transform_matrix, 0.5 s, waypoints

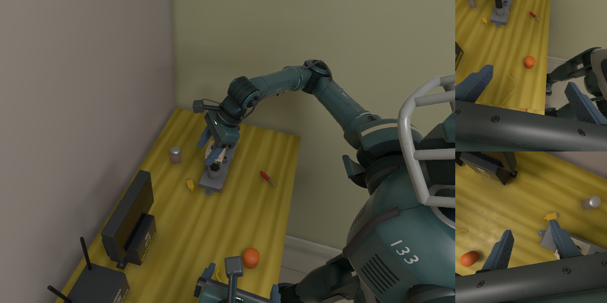R 470 -294 1077, 40 11 -91, 38 -92 6, 56. L 376 78 1130, -20 -74 -65, -96 27 -2, 110. Base. Camera 446 324 1719, -4 -70 -71, -100 -3 8
right matrix: 0.835 0.381 0.397 0.470 0.371 -0.923 0.107 -0.294 0.407 0.058 -0.911 1.077; gripper: 0.056
left matrix: -0.187 -0.963 -0.196 0.376 -0.620 0.270 -0.736 0.078 0.762 -0.016 -0.647 1.130; gripper: 0.110
base: 0.000 0.000 0.000

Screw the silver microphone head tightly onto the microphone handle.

right matrix: 0.566 0.806 0.174 0.528 0.804 -0.586 0.100 -0.381 0.182 0.083 -0.980 1.020
left matrix: -0.187 -0.963 -0.196 0.376 -0.620 0.271 -0.736 0.078 0.762 -0.016 -0.648 1.130
